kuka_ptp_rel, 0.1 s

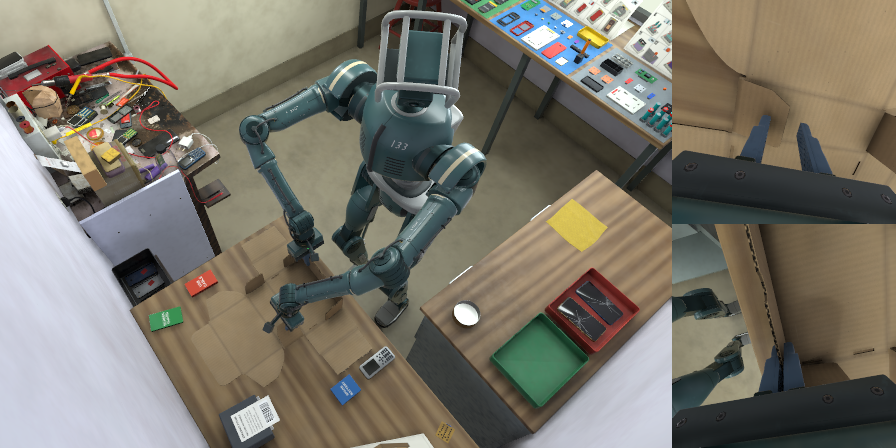R joints 84 16 -121 97 78 -51 0, 390 -14 48, 1 14 -99, 100 -6 1, 2. L joints 82 12 -122 55 106 -49 37, 579 95 38, 10 -12 -99, -6 -99 12, 35. Torso joints 477. Base. Camera 827 578 1503, -35 -38 -86, -75 66 2

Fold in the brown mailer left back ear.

R: PTP_REL {A1 -0.02, A2 0.02, A3 0.00, A4 -0.04, A5 0.02, A6 0.03, A7 -0.06}
R: GRIP(0.0)
L: PTP_REL {A1 -0.46, A2 -0.22, A3 0.37, A4 -2.70, A5 0.21, A6 -1.90, A7 -2.19}
L: GRIP(28.2)
